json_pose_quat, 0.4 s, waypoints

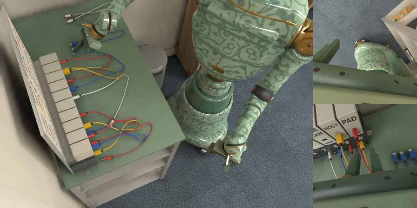R 405 -565 988, 54 -46 -70, -66 -76 -1, 22. L 431 198 789, 0 0 -100, 0 -100 0, 110. Base. Camera 934 40 2041, -42 -16 -89, -50 87 8
{"right": {"position": [0.405, -0.565, 0.988], "rotation": [0.132, 0.864, -0.324, 0.361], "gripper": 0.022}, "left": {"position": [0.431, 0.198, 0.789], "rotation": [0.000, 1.000, 0.000, -0.001], "gripper": 0.110}, "base": [0.000, 0.000, 0.000]}

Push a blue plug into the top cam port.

{"right": {"position": [0.320, -0.614, 0.885], "rotation": [0.152, 0.848, -0.365, 0.355]}}
